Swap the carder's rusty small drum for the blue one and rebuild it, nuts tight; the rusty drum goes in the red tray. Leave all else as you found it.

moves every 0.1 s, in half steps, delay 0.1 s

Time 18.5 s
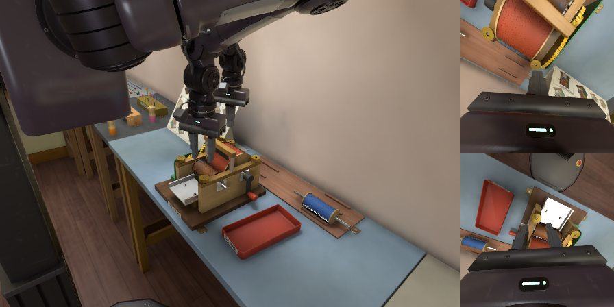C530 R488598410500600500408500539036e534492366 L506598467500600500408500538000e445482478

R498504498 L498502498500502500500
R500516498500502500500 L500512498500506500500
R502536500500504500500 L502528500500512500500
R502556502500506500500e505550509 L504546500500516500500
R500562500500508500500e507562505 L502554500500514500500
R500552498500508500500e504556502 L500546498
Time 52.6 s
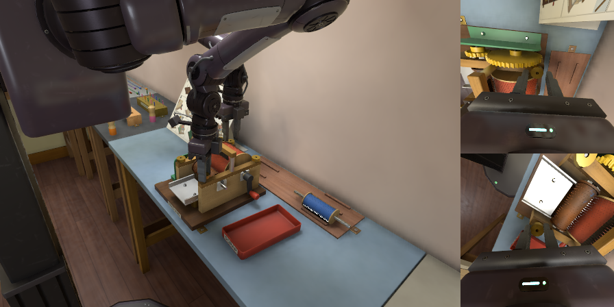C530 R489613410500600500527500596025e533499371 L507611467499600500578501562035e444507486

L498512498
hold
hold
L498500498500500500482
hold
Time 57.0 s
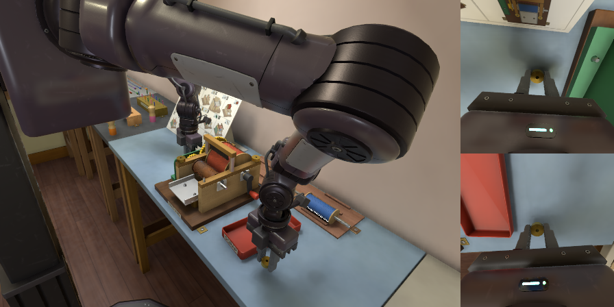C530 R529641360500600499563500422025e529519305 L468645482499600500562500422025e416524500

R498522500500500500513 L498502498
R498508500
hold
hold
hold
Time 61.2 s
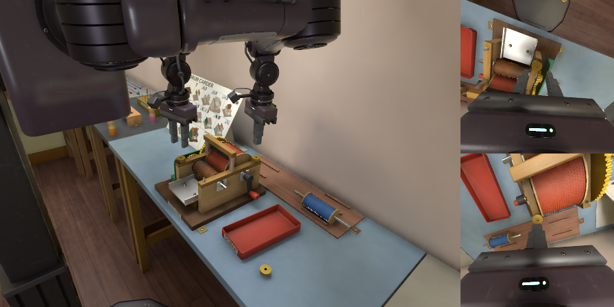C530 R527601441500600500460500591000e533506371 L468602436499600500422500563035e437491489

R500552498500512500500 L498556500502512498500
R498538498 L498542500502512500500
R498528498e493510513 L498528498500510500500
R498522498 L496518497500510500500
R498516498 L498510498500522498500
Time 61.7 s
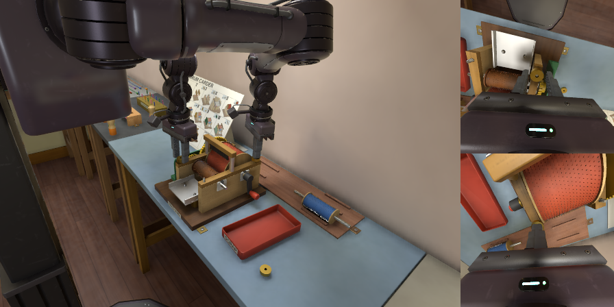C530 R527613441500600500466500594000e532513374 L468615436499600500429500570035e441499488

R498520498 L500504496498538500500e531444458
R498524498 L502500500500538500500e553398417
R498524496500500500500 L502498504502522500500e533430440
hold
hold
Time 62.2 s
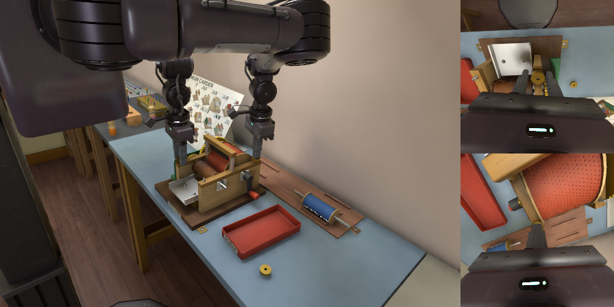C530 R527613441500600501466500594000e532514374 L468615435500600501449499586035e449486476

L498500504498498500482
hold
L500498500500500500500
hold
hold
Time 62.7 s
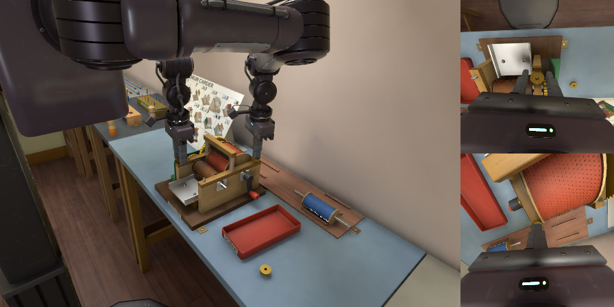C530 R527613441500600500466500594000e532513374 L467615436500600500448500586028e449486476

hold
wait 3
R498524498500454500500 L500500502500456500500
R498524498500408500500e494486515 L500500502500412500500
R498524498500390500500 L500500500500396500500e475550543
R498524498500388500500 L500500502500396500500e462572557
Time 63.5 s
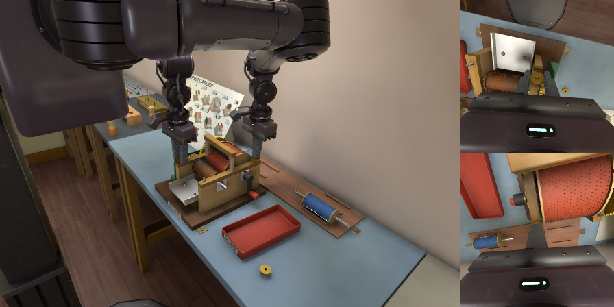C530 R527613441500600500437500578000e531511375 L467615436500600500423500564027e447488479

R498526498500390500500 L498500502500396500500
R498526498500390500500 L498500502500396500500
R500526496500388500500 L498500502500396500500
R500526496500388500500 L496500502500398500500
R500526498500390500500e499506506 L496500502500396500500
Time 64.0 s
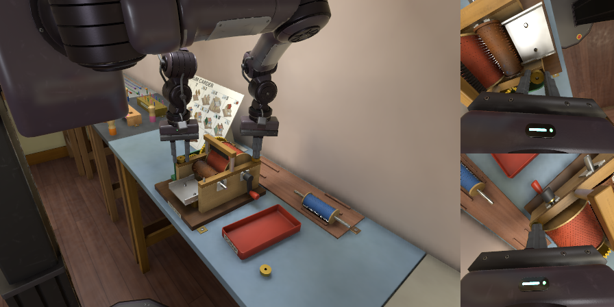C530 R527613441500600500401500485000e530503378 L468615436500600500404500471027e441502488

R500526498500390500500e500522502 L494500503500396500500
R500526498500388500500e498520504 L494500503500396500500
R500526498500388500500e500512504 L494500501500396502500
R500526498500390500500e502516502 L492500501500398502500
R500526498500390500500e498522504 L492500501500398502500
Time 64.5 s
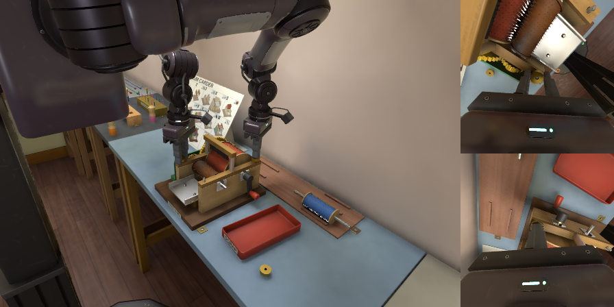C530 R527613441500600500464500407000e529502379 L468615436500600500473500404027e437509492

R500526498500388500500e498516504 L492500499500396502500e491522505
R500526500500388500500e497514506 L492500499500396502500e494514503
R500526500500390500500e499518506 L492500497498398502500e494512503
R500526500500390500500e498518504 L494500497498398502500e492520501
R498526500500388502500e499512506 L494500497498396502500
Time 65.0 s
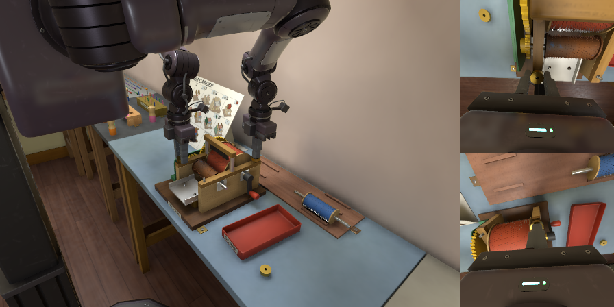C530 R527613441500600500562500422000e529502379 L468615437500600501565500424027e434514493

R498526500500390500500e497510508 L493500495498396500500
R498526498500388500500e497516508 L495500495498396500500e492516503
R498526498500388500500e497516506 L495502495498398500500e500502500
R498526498500390500500e498516504 L497502494498398500500
R498526498500390500500e497518506 L497502494498396500500e498504500
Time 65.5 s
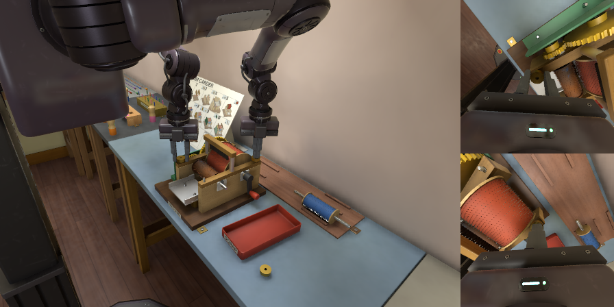C530 R527612441500600500599500515000e529501379 L468615437500600501599500514027e432518494

R498526498500388500500e500520504 L497502494498396500500
R498524498500396500500e497514508 L500502496498404500510e504492498
R498516498500436500500 L500502496500442500500
R498508498 L500502496500480500500
R498498498500494500500
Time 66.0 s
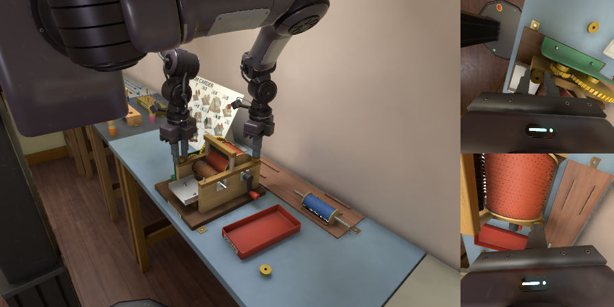C530 R527612441500600500551500586000e529501379 L467615436499600500555500583031e432518494

R498488498500498500500 L500498498
R498488496
R495492495500508500500 L496498497500508498500e502488500
R496496497500546500500 L496498497500544498500
R498498498500588500500 L498498496500584500500
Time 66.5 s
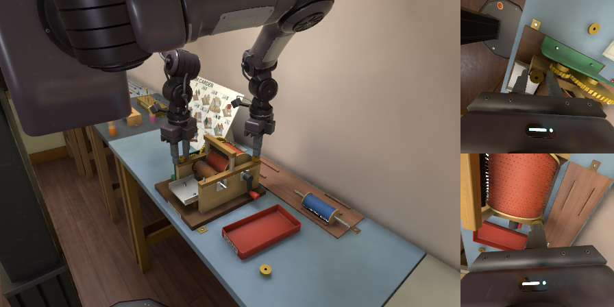C530 R527611441500600499551501586000e529500378 L468615436500600500556500583037e433517494

R500502498500606500500 L500502498500602502500
R500502498500608500500 L502502500500604500500
R500500498500610500500 L500500498498604500500e511472495
R498498498500608498500 L498498498500602500500
R498498498500608498500 L496498498500604500500
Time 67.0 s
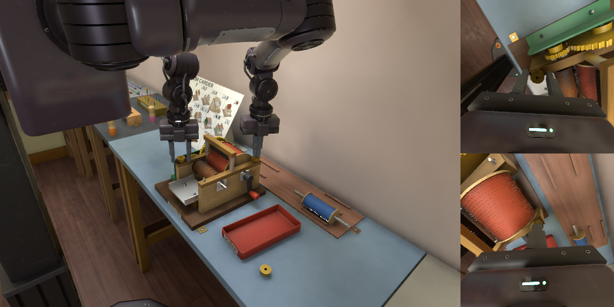C530 R527611441499600500600501509000e532508375 L468615436499600500600501507037e435511492

R496498498500608500500 L496500498500604500500
R498500498500610500500e500524498 L498500498500604500500e515472490
R500500498500610500500e498508502 L500500498500604500500
R498500498500608500500e497500508 L500500498498602500500
R498500498500608500500e497498508 L498500498498604500500
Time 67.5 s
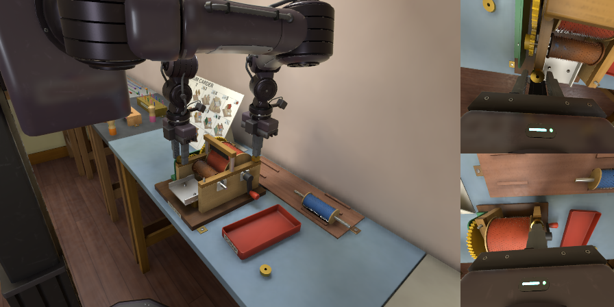C530 R527611441500600500558500418000e533514373 L468615436499600500560501420037e439504489

R498500498500610500500 L498498500500604498500
R498498498500610500500e498508502 L498498498500604498500e502496496
R498500496498608500500e497498508 L498500498500602500500
R498498500500608500500e497500510 L498500498500602500500e500500500
R498498500500610500500e497502506 L500498500500604500500e498498502
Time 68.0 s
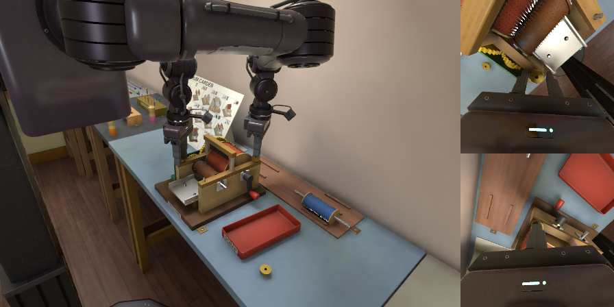C530 R527611441499600500459500409000e533514373 L468615436499600500466500406037e442499487

R498500498500610500500e498504504 L498500500500604500500e498504502
R498500496500608500500e497500506 L498500498500604500500e496502502
R498498496500608500500e499500506 L498500498500604500500
R498496498500610500500e497500506 L498498498500604500500e498502500
R498498498500610500500 L500498498500604500500
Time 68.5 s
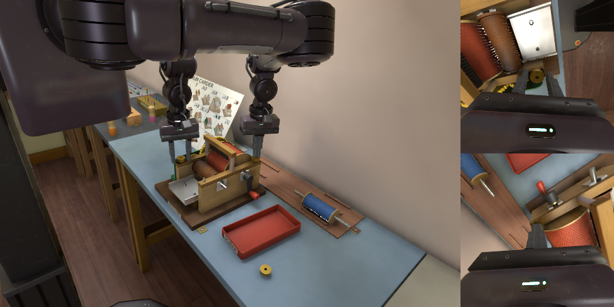C530 R527611441500600500401500490000e533514372 L468615436500600500403500477037e442498486

R498500500500608500500 L498500498500604500500
R498500498500606500500e498524498 L500500498500600500500
R498500496498590500500 L498500498500584500500
R498498496500572500500 L498498498500570500500
R498498498500564500500 L498498498500562500481e522454465
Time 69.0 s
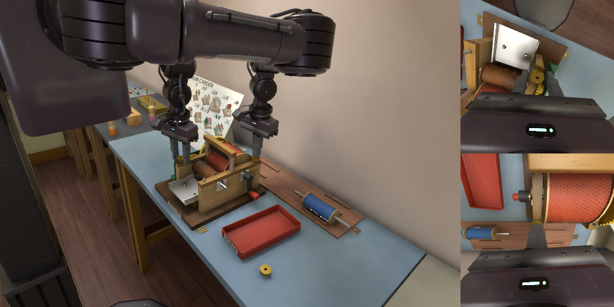C530 R527611441500600500437500577000e533518371 L468615436500600500424500564037e444494484

R498504498500548500500 L498500498500544500500e532440446
R498514498 L498498500500520500500
R498520498500504500500
R498520500
R498524500
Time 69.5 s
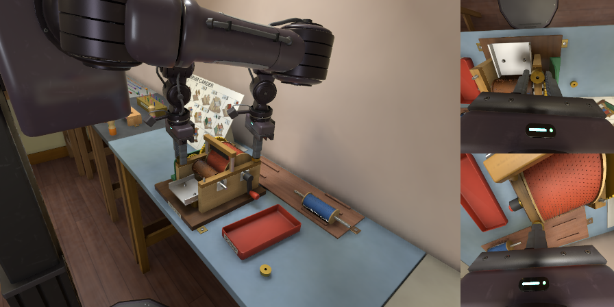C530 R527612441500600500466500594000e532522371 L468615436500600500449500586027e448485476

hold
hold
L500500500500500502490
hold
hold
R498524500500452500500 L500500500500454500500
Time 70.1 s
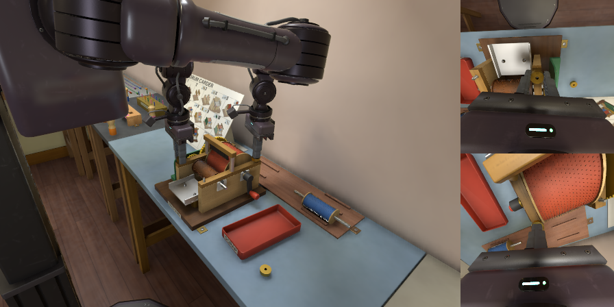C530 R527612441500600500467500594000e532522372 L467615436500600500449500586025e448486476

R498524500500406500500e499486506 L500500500500410500500
R498524500500390500500e497482510 L500502500500398500500e477548541
R498524500500388500500e497484512 L500502500500396500500e466570556
R498524498500388500500e496484515 L498502502498396500500
R498524498500388500500e495482513 L498502502498396500500
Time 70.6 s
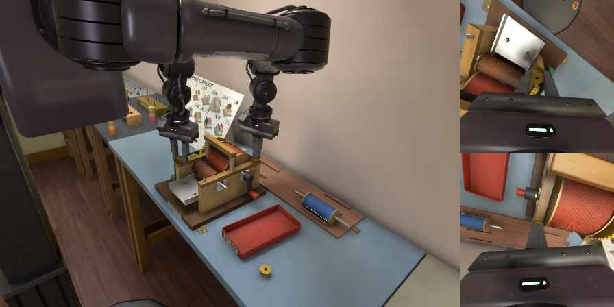C530 R527612441500600500411500546000e532516373 L468615436500600501405500530025e444496485

R498524498500388500500e494482515 L498502502500394500500
R498524498500388500500 L496502502500394500500
R498526498500388500500 L496502502500396500500
R498526498500390500500 L494502503500396500500
R498526498500388500500e490480519 L494502503500396500500
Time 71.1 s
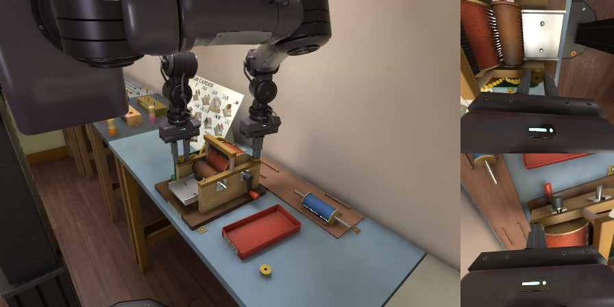C530 R527612441500600500416500446000e531509376 L468615436500600500423500436025e439505490

R498526498500388500500 L494502501500396502500
R498526496500388500500e491494513 L494502501500396502500
R498526496500388500500e495506509 L494502501500396502500e491522505
R498526496500388500500e497512508 L494502499500396502500e496512502
R500526498500388500500e500516504 L494502499500396502500
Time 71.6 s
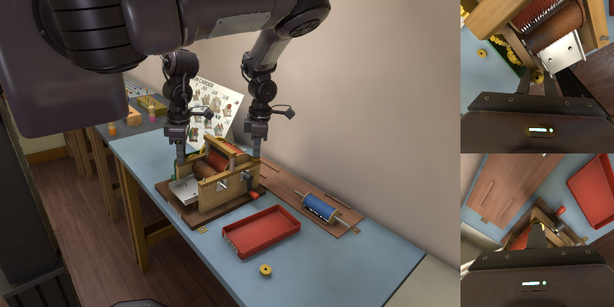C530 R527612441500600500504500400000e529502379 L468615436500600500511500401025e435512492

R500526498500388500500e500516504 L494502499500396500500
R500526498500388500500e497516506 L494502497500396500500
R500526498500388500500e497516506 L494502497498396502500e490522503
R500526498500388500500e499516506 L494502497498396502500
R500526498500388500500e499518506 L496502497498396500500e496506500
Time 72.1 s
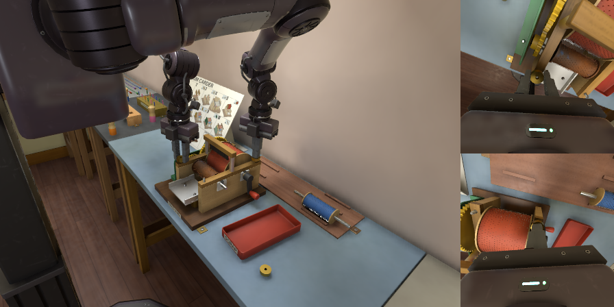C530 R527612441500600500589500454000e529502379 L468615437500600501589500455025e433517493

R500526498500388500500e497518506 L495502495498396500500e500500500
R500526498500388500500e497514506 L497502494498396500500
R500526498500390500500e497514508 L498502496498396500500e496508500
R500526498500388500500e497514508 L498502496498396500500e498506498
R500524498500396500500e497514506 L500502496500404500511e502490502
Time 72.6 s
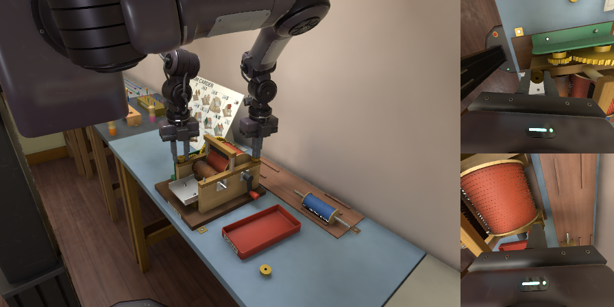C530 R527612441500600500585500553000e529502379 L468615437499600500586500551025e432518494

R500516498500434500500e498510504 L500502496500440500500
R500508498 L500502496500478500500
R498498498
R498488498
L498498498
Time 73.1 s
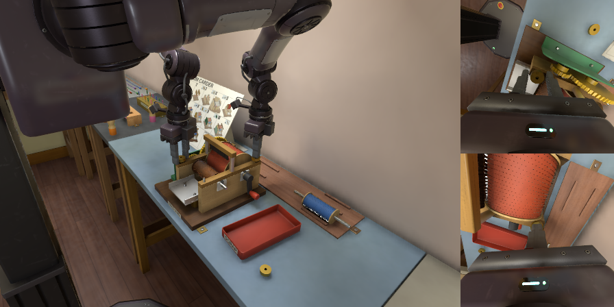C530 R527612441500600500549500587000e529501379 L468615436499600500554500584036e433518493

R497492494500506500500 L496498498500508498500
R497496494500546500500 L496498497500544498500
R498500498500588500500 L498498498500584500500e510478497
R498502500500604500500 L500500498500600500500
R500500498500608500500 L500502500500602500500
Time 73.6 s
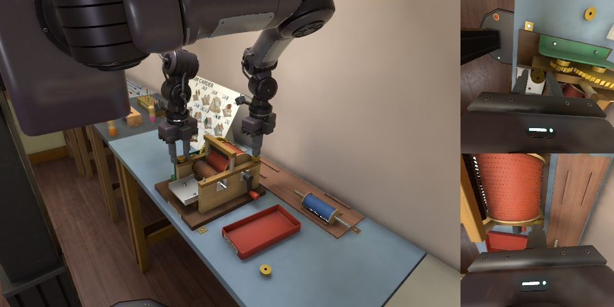C530 R527610441500600500576500565000e530503377 L467615436500600500579500562036e433515493

R500500496500610500500 L500500498500604500500e513472494
R498500498500608500500 L500498498500604500500
R498498498500608498500 L498498498500604500500
R498498498498608498500 L496500498500604500500
R498500498500610500500e498520500 L498500498500604500500e513472488
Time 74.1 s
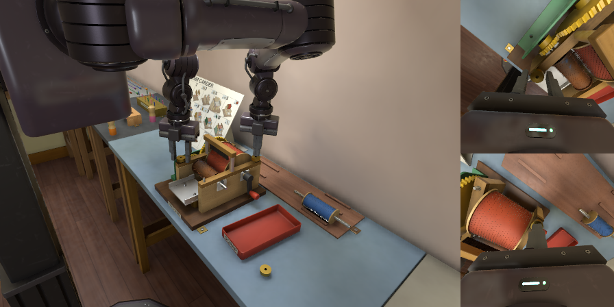C530 R527611441500600500595500468000e532511373 L468615436499600500595501468036e437509491

R498500498500610500500e498504500 L498500498500604500500
R498500498500608500500e497498508 L498500498500602500500
R498500498500608500500e498504502 L498500498500604500500
R498498498500610500500e498506504 L500498500500604500500
R498498498500610500500e498504502 L498498498498604500500e505486493
